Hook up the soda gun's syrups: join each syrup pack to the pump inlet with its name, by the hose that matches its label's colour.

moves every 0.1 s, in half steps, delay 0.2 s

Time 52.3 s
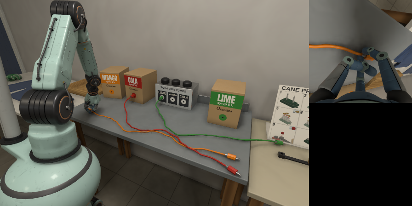C526 R396626486472594520424466555021t500529603i512507648m488506648e417490436

Rt500500499i486493492m515495492
Ri485494492m516497492
Ri484496491m516499492
Rt500500501i482497491m517501492
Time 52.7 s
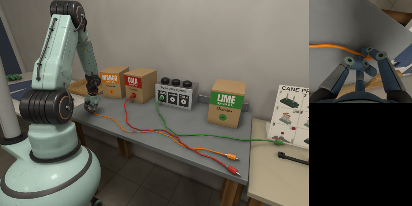C526 R396626486472594520424466555018t500528602i511504648m489504647e417490435

Ri482498491m518502492
R500500500i481499490m519503491
R501492502
R502478503500504500500
R507464510501512502500
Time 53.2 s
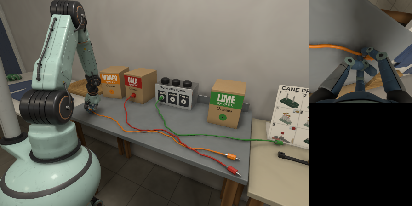C526 R396626486472594520424466555018t500528603i511505648m490505647e417490435

R512456516501520502500
R518454524502530499500
R522460529500536500500
R524466532501538502500
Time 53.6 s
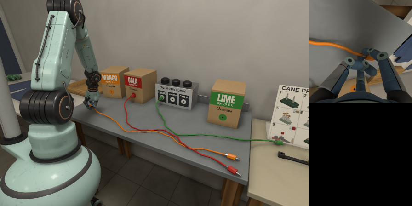C526 R398619488474594522429466561019t500529603i511507647m490506647e418486431

R524470532501538502500
R523472530500540500500
R523474530500540500500
R522476533501540502500
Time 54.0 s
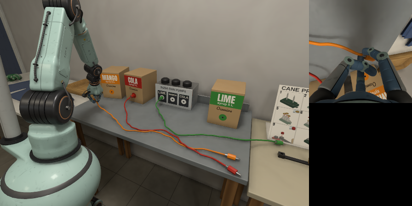C526 R403612495481594529448466578019t500528603i511507647m490506647e418482426

R521480532501538502500
R520482530500538500500
R521484532500540500500
R522486533500540500500
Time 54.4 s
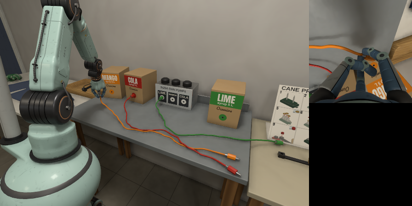C526 R408607501489594532470466589019t500528603i511507647m490506647e418482425

R521490532500538500500
R521494532501538502500
R521496532501538502500
R516498525500530500500
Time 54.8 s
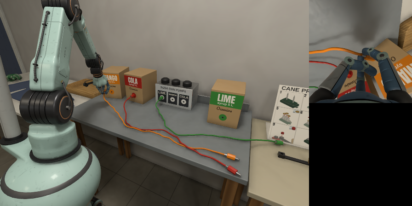C526 R414603508500594534500466594019t500529603i511507647m490507647e417483426

R510500517500520500500
R506502511500512500500
R504502505500506500500
R501500502
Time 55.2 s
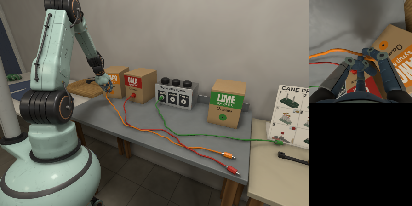C526 R418603514507594533521466592019t500528603i511507647m490507647e417485430

hold
R500500500500502500500
R500500500
hold
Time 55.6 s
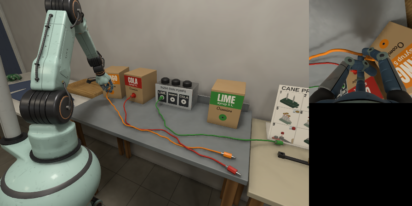C526 R419603515508594533523466591020t500529603i511507647m490507647e417485430

hold
R495508506
R488518511
R478532521
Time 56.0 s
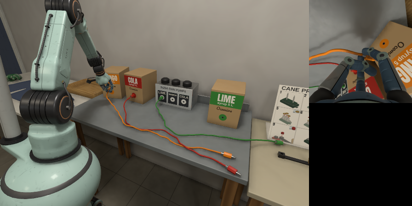C526 R419603515509594533524466591019t500528603i511507647m490507647e417485430

R473544528
R474546529500502500500
R478538527
R486524521
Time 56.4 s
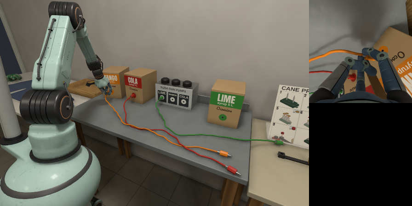C526 R414611520509594533524466591020t500529603i511507647m490507647e415490437

R494514515
hold
hold
hold
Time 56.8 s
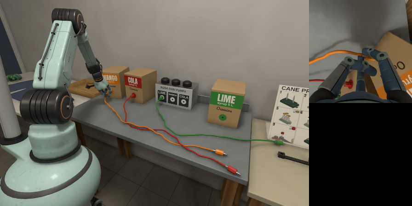C526 R411616524509594533525466591020t500529603i511507647m490507647e413496442

R504504505
R506506511
R509506516
R509504518
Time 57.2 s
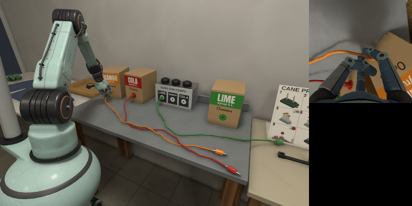C526 R412616525509594533525466591020t500528603i511507647m490507647e413496443

R506502518
R505498516
R501494514
R499490516
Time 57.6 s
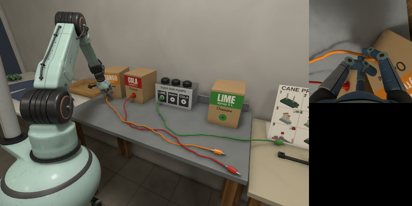C526 R413617528509594533525466591020t500529603i511507647m490507647e414499445

R500492517
R503494520
R504494522
R503498518
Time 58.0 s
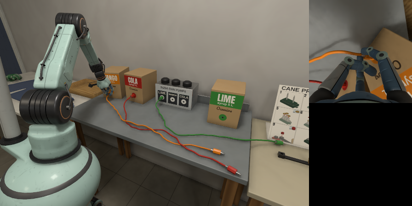C526 R413616530509594532525466591018t500528603i511504646m490505647e414500446

hold
hold
hold
R504500515
R504498519
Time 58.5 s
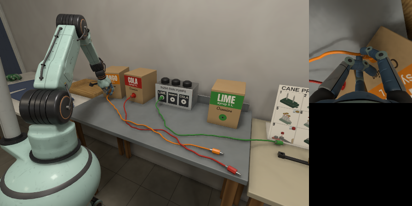C526 R414615532509594532525466591017t500529603i510501646m490502646e414501446

R504498525m519506493
R505500526i482506494m518508494
R505500524i482507493m519509493
hold
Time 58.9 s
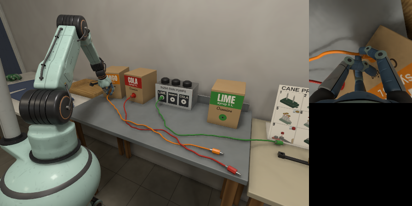C526 R414615534509594532525467591017t500529603i510497644m489498645e414502447

hold
hold
R503500520
R504500522
R504498522
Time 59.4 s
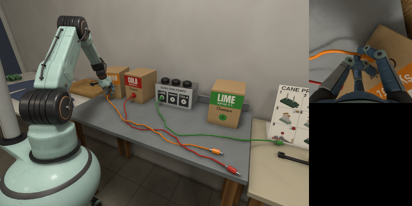C526 R414615535509594532525467591018t500528603i510494643m490495644e414502448

hold
hold
R504500522
R504500525
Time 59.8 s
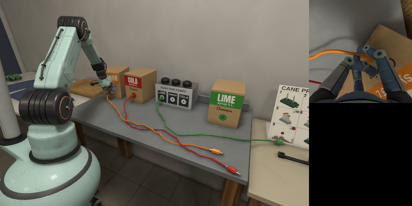C526 R415615535509594532525467591019t500529603i510492643m490494643e414503448

R505500524
hold
R504500522
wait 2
R505500524
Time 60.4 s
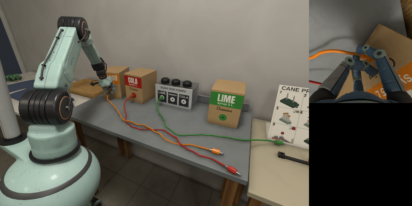C526 R415615536509594532525467591021t500529603i510491642m490493643e414503448

R506500528
hold
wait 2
R500500507
R496500491
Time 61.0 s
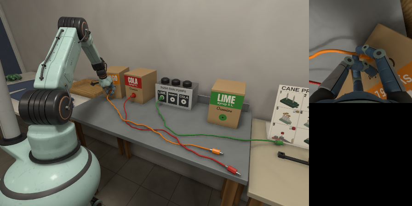C526 R415615536509594532525467591022t500528603i510489641m490491642e414504449

R494502485
R494502485
R496500491
R498500497
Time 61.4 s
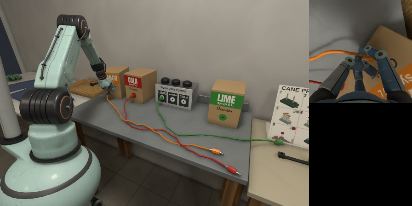C526 R414615533509594533525466591017t500528603i510499645m490501645e414501447

Rm517502492
R500500500
Ri482499491
Rm518501492
Rm518500492
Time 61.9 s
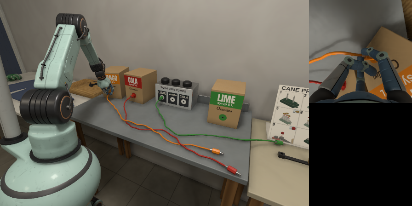C526 R414616532509594533525466591018t500529603i510504646m490506646e414500446

R502498506t500500499
R502498513
R504498519
R506498525
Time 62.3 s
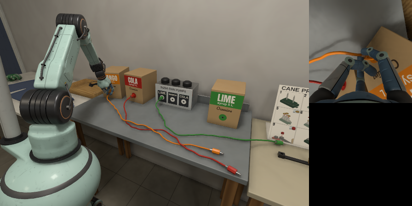C526 R414615532509594533525466591017t500528602i510503646m490505646e414500446

R508498531
R508500534t500500501
R508500534
R508500534
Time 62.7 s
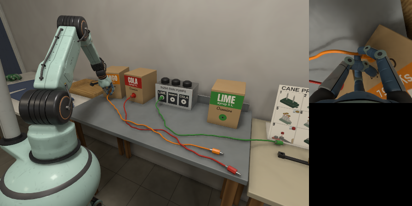C526 R414615535509594532525467591018t500528602i510494643m490495644e414502447

R507500532
R506500528
hold
hold
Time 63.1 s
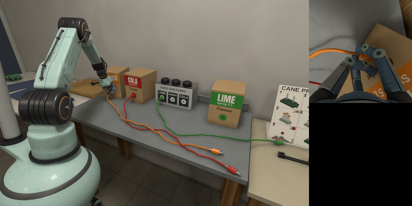C526 R415615537509594532525467591022t500528603i511489641m490490642e414504449

hold
hold
R499500498
R494500479
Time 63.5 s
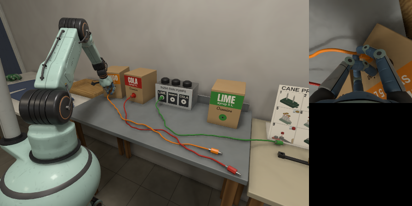C526 R415615538509594532525467591021t500529603i511491642m490492643e414504449

R492500473
R492500473i481502491m519504492
R494500482i480495489m520497490
R496500488i480492488m515494492
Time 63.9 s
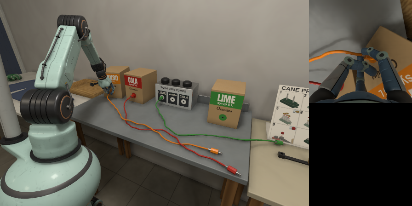C526 R414615534509594533525466591019t500529603i510506647m490507647e414501447

Rt500500499m513494493
Ri480492487m513494493
Ri480492488m511495495
hold
Ri500501498m496497497
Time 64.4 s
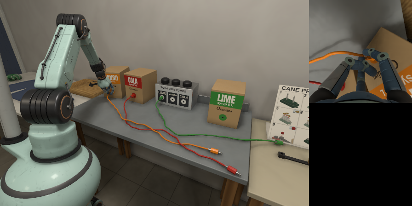C526 R414615533509594533525465590022t500528602i510509647m489510648e414500446

Ri508504500m490498498
Ri511506500m486498498
Rm494500499
Ri502499501m503500500
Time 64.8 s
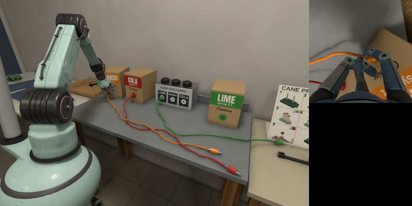C526 R413616532509594533525466591027t500528602i512511646m482508646e414500446

Ri498496500m508501500
Ri496495500
Rm504500500
Ri499498500
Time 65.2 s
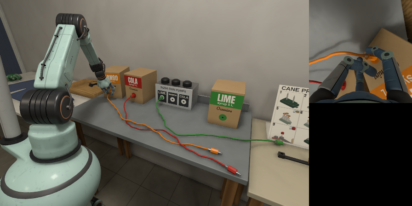C526 R413615532509594533525466591030t500528602i517512647m482509646e414500446

hold
hold
hold
R501488494
R502474486500502500500
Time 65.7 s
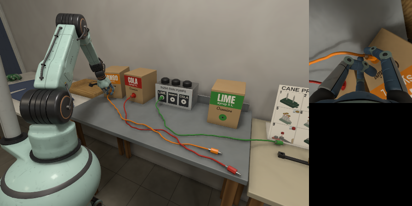C526 R413615532509594533525466591026t500528602i515509647m485509646e414500446

R513462470500506500500
R529458456500512500500
R550460440500518500500
R566468431498524501500
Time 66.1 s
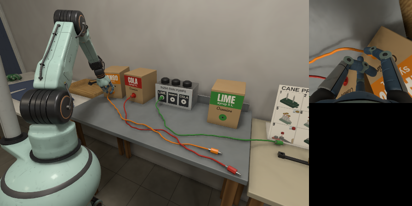C526 R415611529510594533527466590026t500528602i515509647m485508646e414496442

R575472426498528501500
R576476428499528498500
R578478427499528498500
R578482427497528500500
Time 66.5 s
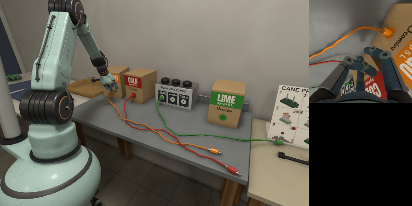C526 R428603514514594531541466584026t500528602i515509647m485508646e419486431

R578484427497528500500
R579486426499528498500
R579486426500528500500
R579488426500530500500
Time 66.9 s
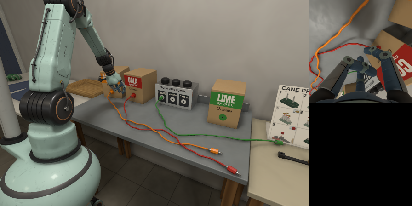C526 R443599500520594528556466575026t500528602i515509647m485508646e424479420

R579492428499530498500
R580492427499530498500
R582492426499528498500
R580496427497528500500
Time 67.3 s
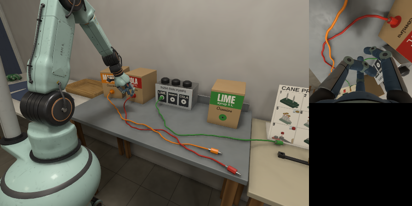C526 R460597483525594523571466561026t500528602i515509647m485508646e427475410

R582496426497530500500
R580498427499528498500
R580498427499528498500
R582498429499528498500
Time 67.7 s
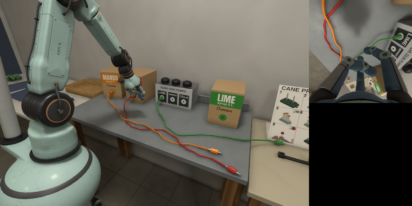C526 R480595465530594516584466542026t500528602i515509647m485508646e430473404

R583500428499530498500
R583500428499528498500
R583502428499528498500
R580504427499528498500
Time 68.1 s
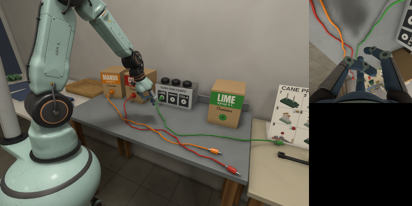C526 R496595450532594510590466526026t500528602i515509647m485508646e435473401

R585506426499530498500
R585508426499530498500
R583510428499528498500
R582512429499528498500
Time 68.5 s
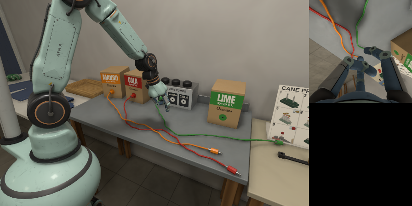C526 R516596432534594502594466503026t500528602i515509647m485508646e443475400

R583514428499528498500
R583516428500528500500
R583518428500528500500
R582520429499526498500
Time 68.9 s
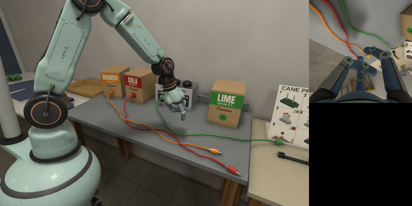C526 R532598418534594495593466486026t500528602i515509647m485508646e454480399

R578522431499526498500
R572522439499524498500
R551518454499518498500
R530510473499510498500
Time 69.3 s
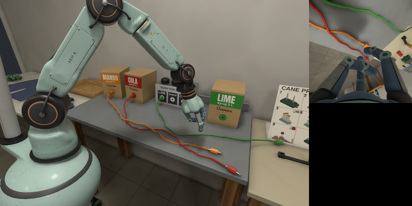C526 R549602402531594489588467467026t500528602i515509647m485508646e467487395

R516504488499504498500
R506502495499502498500
R503500498
hold
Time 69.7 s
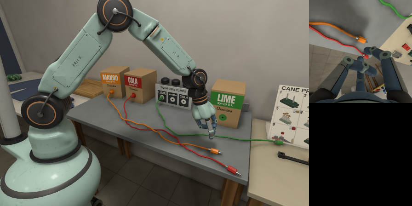C526 R559605393530594484584466457026t500528602i515509647m485508646e474492394

hold
hold
hold
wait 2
R500516503500502500500
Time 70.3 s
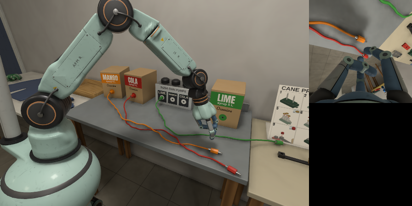C526 R560605393530594484583466457026t500528602i515509647m485508646e474492394

R496536505
R493560510
R491574514
R491570512
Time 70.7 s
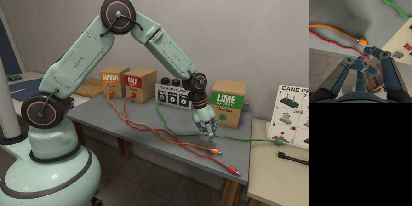C526 R559611393530594484583466456026t500528602i515509647m485508646e475494394

R495560506501502502500
R502540499
R506522495502500499500
R506508495
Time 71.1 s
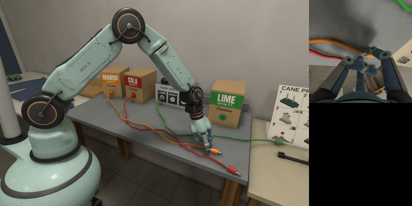C526 R558625395529594484583466455026t500528602i515509647m485508646e481501397

R506502498
R504500499
hold
hold
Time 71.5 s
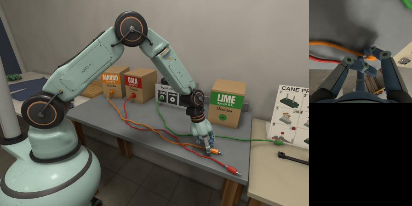C526 R559627395530594484583466455026t500528602i515509647m485508646e483503397

hold
Ri493496500m507496501
hold
Rm507496500
R500502500i495497499m509495498
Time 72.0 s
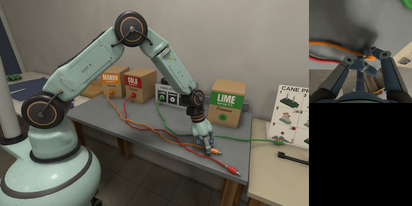C526 R560627395530594484583466455025t500528602i514508647m486508647e483503397

Ri492496497m512494495
Ri490495495m514492492
Ri487495493
Ri484496492m513495493
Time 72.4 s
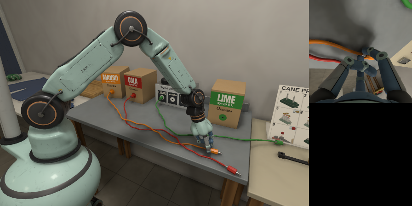C526 R560626394530594484583466455020t500528602i512506648m489506649e483503396

Ri482498491m513497493
Ri481499491m513499493
Ri480501490m514501493
Ri479502490
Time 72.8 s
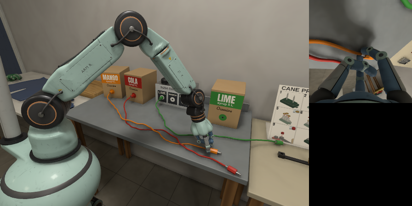C526 R560626395530594484583466455018t500528602i511503647m490504648e483503397

R500500500t500499498m517501492
R500492500
R498480507500496500500
R490466520500488500500
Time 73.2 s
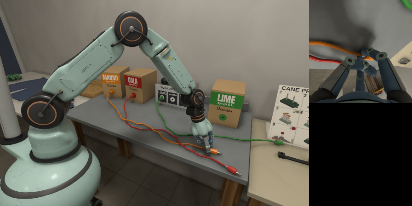C526 R559626395530594484583466455019t500528601i509506647m488506647e483503397

R484460535500480500500
R476462551500472500500
R471468562500466500500
R468472564500464500500
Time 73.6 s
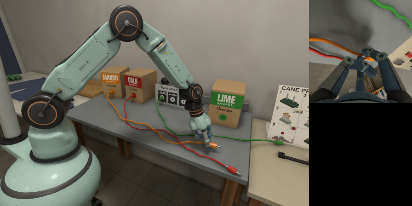C526 R558621398531594486585466460019t500527600i509507647m488507648e479498397

R469474566500462500500
R470476567500462500500
R469478566500462500500
R471480564500464500500
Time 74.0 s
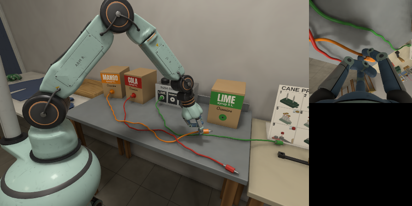C526 R551614413534594496593465487019t500527600i509507647m488507648e471493401

R469480566500462500500
R471484564500462500500
R472484566500462500500
R473484568500462500500
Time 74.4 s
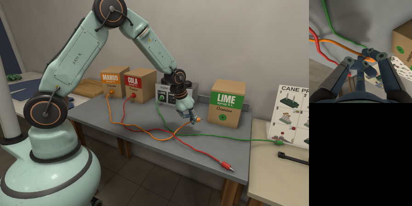C526 R545610426534594504593465510019t500527600i509507647m488507648e465489404

R474484565500464500500
R472486566501464502500
R473488568501462502500
R474490565500462500500
